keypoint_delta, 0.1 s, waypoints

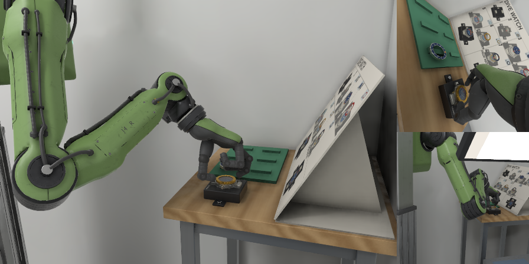R 50 301 683, 9 93 -37, 97 0 24, 28, tips 16 17 107, 16 77 107, 7 43 73, -10 41 64. Base. Camera 331, -1 27 96, 100 3 0

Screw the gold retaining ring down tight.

R475510510563480468542479494t501500500i500500500m500500501r500500500 B500500500
